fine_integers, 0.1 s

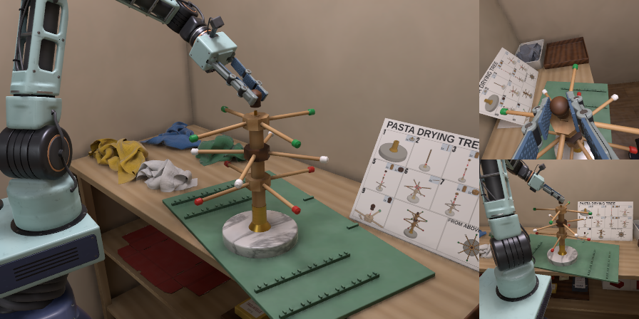R 524 -53 406, 22 -77 -60, -96 -28 0, 29. Base. Camera -132 -966 700, 51 77 -38, 82 -57 -5
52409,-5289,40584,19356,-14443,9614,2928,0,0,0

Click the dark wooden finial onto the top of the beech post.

52410,-5289,39084,19362,-14416,9605,0,-1,1,0
